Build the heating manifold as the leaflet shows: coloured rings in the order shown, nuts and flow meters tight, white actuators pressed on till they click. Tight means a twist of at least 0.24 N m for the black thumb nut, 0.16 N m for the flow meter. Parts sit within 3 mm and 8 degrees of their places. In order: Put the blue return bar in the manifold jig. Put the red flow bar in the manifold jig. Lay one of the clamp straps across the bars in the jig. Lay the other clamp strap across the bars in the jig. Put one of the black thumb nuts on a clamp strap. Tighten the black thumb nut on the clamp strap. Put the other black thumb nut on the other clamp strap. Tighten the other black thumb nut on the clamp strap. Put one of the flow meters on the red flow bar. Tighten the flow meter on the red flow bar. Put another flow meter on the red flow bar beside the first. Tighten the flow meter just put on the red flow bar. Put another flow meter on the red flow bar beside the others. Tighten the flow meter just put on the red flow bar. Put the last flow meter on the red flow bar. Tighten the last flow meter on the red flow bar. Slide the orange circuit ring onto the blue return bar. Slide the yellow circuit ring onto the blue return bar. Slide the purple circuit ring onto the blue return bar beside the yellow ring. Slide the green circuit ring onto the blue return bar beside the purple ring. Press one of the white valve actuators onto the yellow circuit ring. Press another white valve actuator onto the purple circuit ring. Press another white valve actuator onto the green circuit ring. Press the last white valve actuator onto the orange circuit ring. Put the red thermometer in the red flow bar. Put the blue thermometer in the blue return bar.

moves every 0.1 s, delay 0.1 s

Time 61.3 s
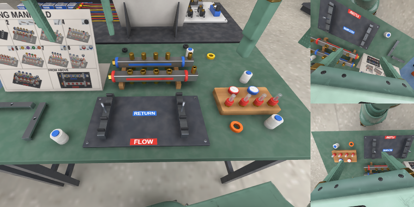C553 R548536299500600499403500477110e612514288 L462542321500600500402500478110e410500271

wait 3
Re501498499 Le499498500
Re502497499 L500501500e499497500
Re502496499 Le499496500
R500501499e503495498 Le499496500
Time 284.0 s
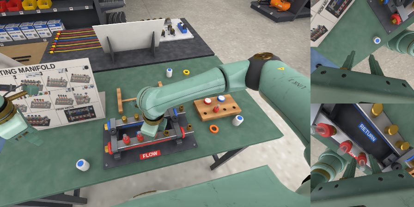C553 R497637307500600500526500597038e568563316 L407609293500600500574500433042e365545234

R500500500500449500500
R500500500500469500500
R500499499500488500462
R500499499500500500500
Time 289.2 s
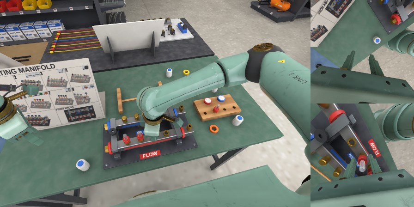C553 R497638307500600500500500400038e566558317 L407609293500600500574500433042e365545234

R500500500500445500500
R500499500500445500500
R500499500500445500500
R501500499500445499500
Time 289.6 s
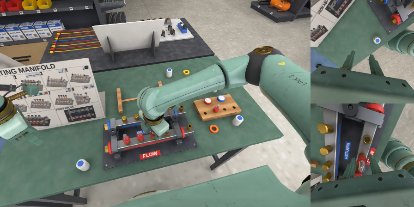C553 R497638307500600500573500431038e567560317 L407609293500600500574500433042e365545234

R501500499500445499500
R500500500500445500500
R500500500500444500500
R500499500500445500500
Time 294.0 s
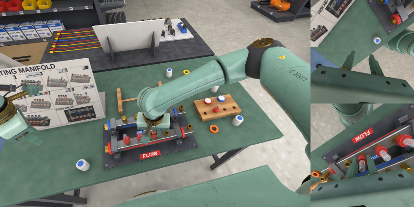C553 R497638307500600500401500514026e564555318 L407609293500600500574500433042e364545234

R502500500500513500500
hold
hold
R501500500500502500515
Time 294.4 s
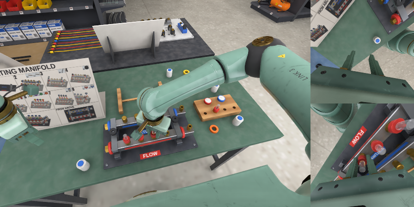C553 R497638307500600500408500540025e564554318 L407609293500600500574500433042e365545234

R501500500500502500513
hold
hold
R500499500
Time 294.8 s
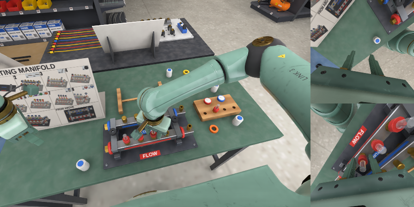C553 R497638307500600500409500541038e564554318 L407609293500600500574500433042e364545234

hold
hold
hold
R500489499
R501478500500499500505
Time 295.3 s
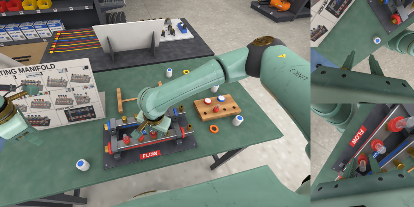C553 R497638307500600500409500541038e564554318 L407609293500600500574500433042e364545234

R509468504500495500500
R520465509500490499500
R534475516500487500500
R545489522500485500500
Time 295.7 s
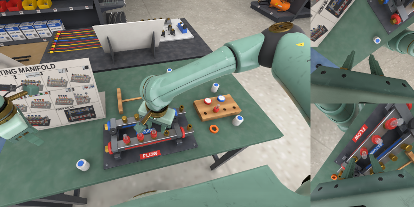C553 R501626309500600500406500535043e570546319 L407609293500600500574500433042e365545234

R550498524500485500500
R550500524500486499500
R549500524500486499500
R549500525500486499500
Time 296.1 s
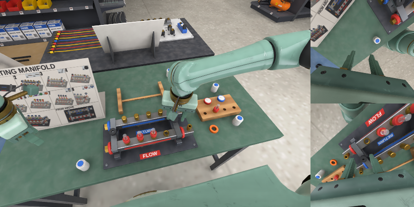C553 R521623319500600500401499514043e590544313 L407609293500600500574500433042e364545234

R550500525500485499500
R550500524500485500500
R549500524500486500500
R549499525500486499500
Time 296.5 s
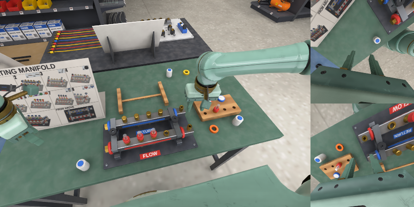C553 R543623330500600500400500492043e607545303 L407609293500600500574500433042e364545234

R549499525500486499500
R549501525501485500500
R547509523501485500500
R542517521501486499500
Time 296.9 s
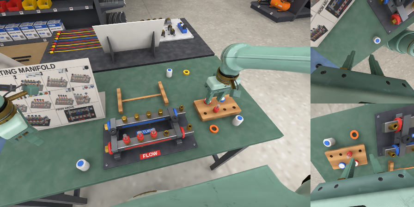C553 R564624341500600500404499471043e616545294 L407609293500600500574500433042e365545234

R527524514500489499500
R512526507500491499500
R503518503
R501508501
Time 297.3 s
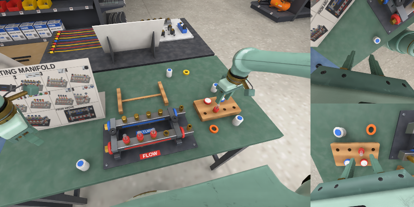C553 R577633347500600499411500455043e616549293 L407609293500600500574500433042e364545234

R500501500501500500500
R500500499
hold
hold
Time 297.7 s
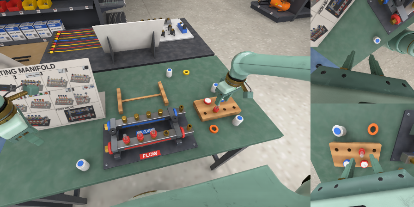C553 R577635348500600500411500453043e616550293 L407609293500600500574500433042e364545234

hold
R500512501
R500525502
R500531502
R500530501
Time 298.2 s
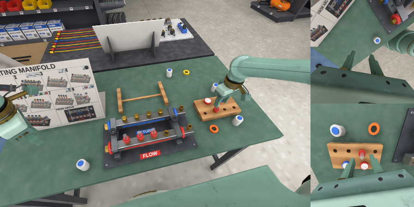C553 R577641348500600500411500454043e614552295 L407609293500600500574500433042e364545234

R500524500
R500518499
R500510500
R501505500501500500460
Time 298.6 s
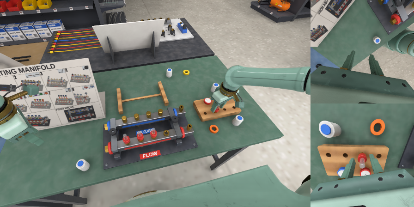C553 R577652348500600499411500454043e611557296 L407609293500600500574500433042e364545234

R500500500501500500460
R500499499500500500474
hold
hold
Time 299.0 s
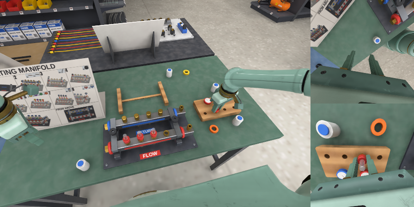C553 R577653348500600500411500454025e611558296 L407609293500600500574500433042e364545234

hold
hold
R500489500
R498479498500498500500
R489470493500492500500
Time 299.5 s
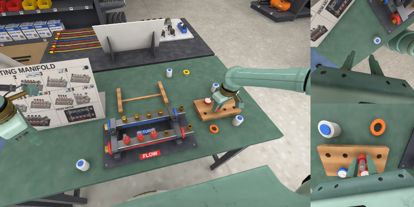C553 R577650348500600500412500453025e612557296 L407609293500600500574500433042e364545234

R478467486500485500500e506484498
R467472480500482500500
R458481476499481500500
R455486474499482500500
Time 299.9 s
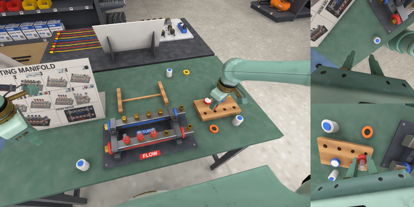C553 R566638342500600501424501436025e614551295 L407609293500600500574500433042e364545234

R454487473499481500500
R455487473499481500500
R455486473500482500500
R454486473500482500500e477495519
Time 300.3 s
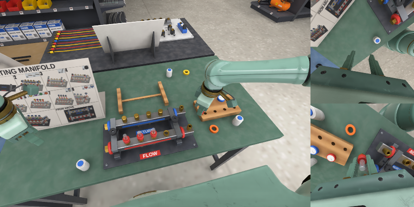C553 R546632331500600500444500417025e609551300 L407609293500600500574500433042e364545234

R455487474500481500500
R455487474499481500500
R456487474499482500500
R455488474500482500500
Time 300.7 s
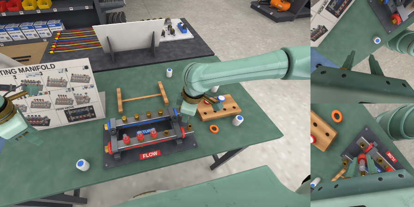C553 R527626320500600500469500405025e598549308 L407609293500600500574500433042e365545234

R457493475500482500500
R470506483500485500500
R483516490500489500500
R494514496500494501500
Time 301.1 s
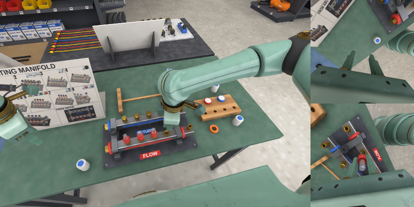C553 R512626311501600500493500400025e583550315 L407609293500600500574500433042e365545234

R498507499500498501500
hold
R500500499
hold
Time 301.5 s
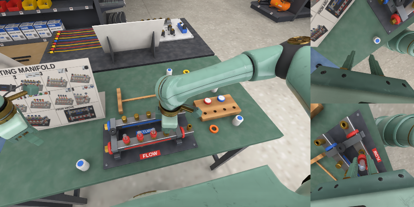C553 R510629310500600500496500400025e580553315 L407609293500600500574500433042e364545234

hold
hold
R501510501
R501519502
R501519501
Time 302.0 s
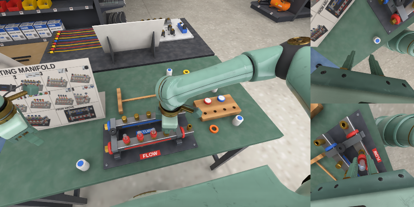C553 R510631310500600500496500400025e581554315 L407609293500600500574500433042e364545234

R500513500
R500507500
hold
hold
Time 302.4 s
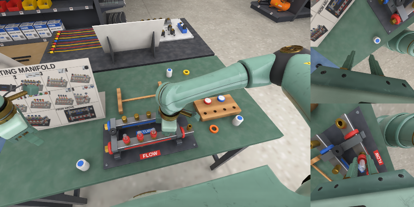C553 R510636311500600500496500400025e580558315 L407609293500600500574500433042e364545234

hold
R501502500500521500500
R501502500500542500500
R501502500500549500500
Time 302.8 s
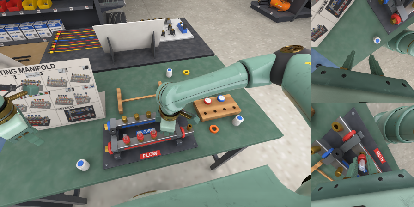C553 R510636311500600500476500403025e580558315 L407609293500600500574500433042e365545234

R501502500500550500500
R501502500500551500500
R501502500500551500500
R501502499500551500500
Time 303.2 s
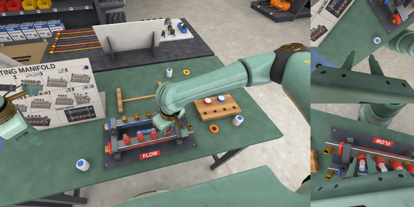C553 R510636311500600500417500445025e580557315 L407609293500600500574500433042e365545234

R501502499500550500500
R501502499500551500500
R501502499500552500500
R501502499500551500500
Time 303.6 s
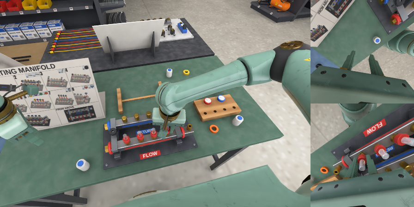C553 R511636311500600500401500516025e579555315 L407609293500600500574500433042e365545234

R501502499500547500500
R501502499500530500500
R501502499500512500500
hold
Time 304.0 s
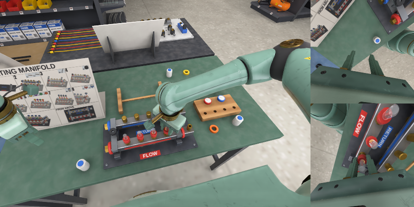C553 R511636311500600500423500564025e579555316 L407609293500600500574500433042e365545234

hold
R501502499500498500515
R501502499500493500513
R501502499500475500500
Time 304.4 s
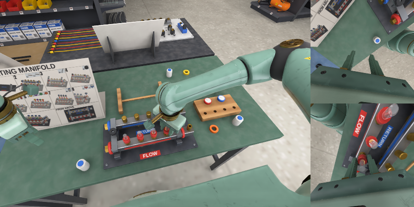C553 R511637311500600500422500563039e579554316 L407609293500600500574500433042e365545234

R500500500500456500500
R500499500500447500500
R500499500500445500500
R500500500500445500500
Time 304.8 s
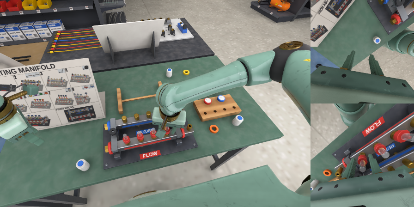C553 R511637311500600500400500505038e579556315 L407609293500600500574500433042e365545234

R500500500500445500500
R500500500500445500500
R500499499500444500500
R500500499500445500500
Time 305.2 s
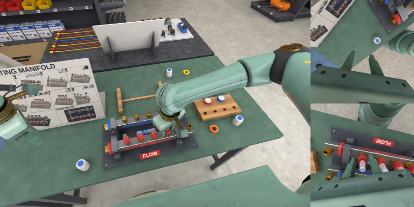C553 R511637311500600500428500431038e580557315 L407609293500600500574500433042e364545234

R500500500500445499500
R500500500501445499500
R500499500500444500500
R501499500500445500500
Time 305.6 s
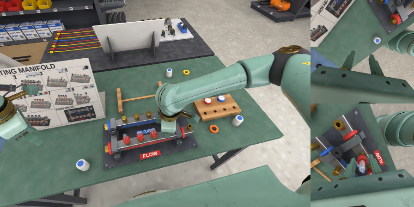C553 R511637311500600500502500400038e580558315 L407609293500600500574500433042e365545234

R501500500500445500500
R500500499500445500500
R500500499500444500500
R500500500500445500500
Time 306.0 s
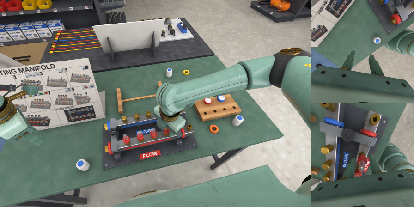C553 R511637311500600500575500433038e580559314 L407609293500600500574500433042e364545234

R500500500500445500500
R500499500501445500500
R500499500501445500500
R500500500500445499500
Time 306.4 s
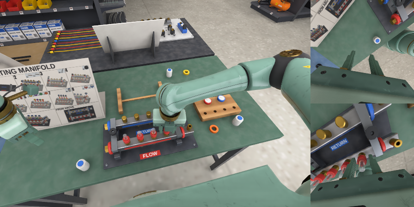C553 R511637311500600500600500509038e581560314 L407609293500600500574500433042e364545234

R500500499500445499500
R500500499500445500500
R501500500500445500500
R501499500500445500500
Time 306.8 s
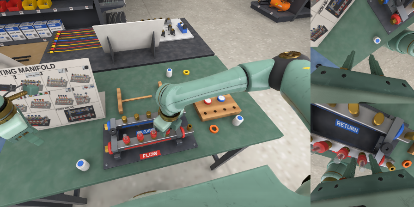C553 R511637311500600500561500579038e581561314 L407609293500600500574500433042e365545234

R500499500500445500500
R500500500500445499500
R500500500500449499500
R500500499500468500500
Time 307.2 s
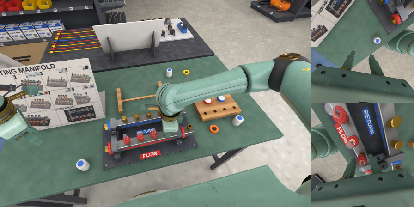C553 R511637311501600501485500599038e581562313 L407609293500600500574500433042e364545234

R500500499499488500462
R500500500499500500500
R500499500500507500500
R500499500500526500500
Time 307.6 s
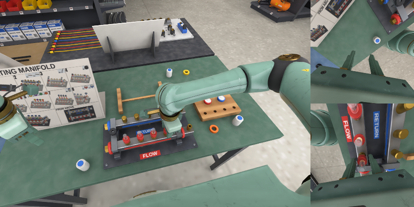C553 R511637311500600500468500595038e581562313 L407609293500600500574500433042e364545234

R500500499500544500500
R500500499500553500500
R500500500501554500500
R500500500501555500500
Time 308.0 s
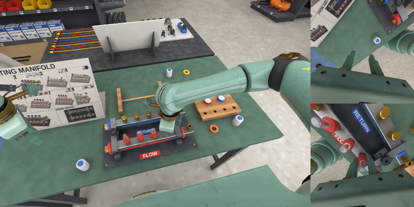C553 R511637311500600499531500595026e581561313 L407609293500600500574500433042e364545234

R500500500501556500500
R500500500501555500500
R500500500501555500500
R501500500501555500500
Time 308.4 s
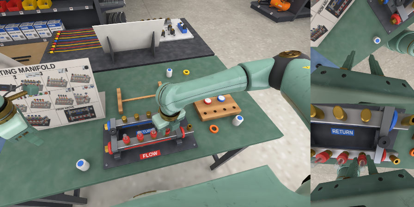C553 R511637311500600499591500542026e581560314 L407609293500600500574500433042e364545234

R501500500501555500500
R501500500501555500500
R501500500500555500500
R501500500500555500500
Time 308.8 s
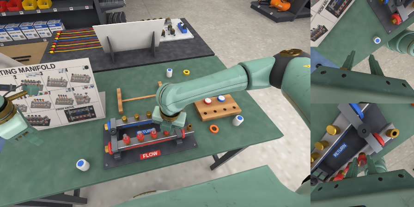C553 R511637311500600500593500462026e581560314 L407609293500600500574500433042e365545234

R501500500500555499500
R501500500500555499500
R501500500500555500500
R501500500500554500500
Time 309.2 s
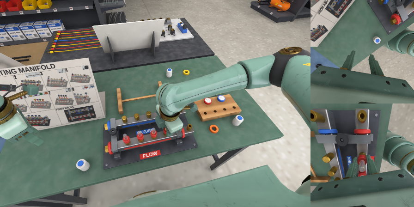C553 R510637311500600500535500406026e580558314 L407609293500600500574500433042e365545234

R501500500500554499500
R501500500500556500500
R501500499500556500500
R501500499500555500500
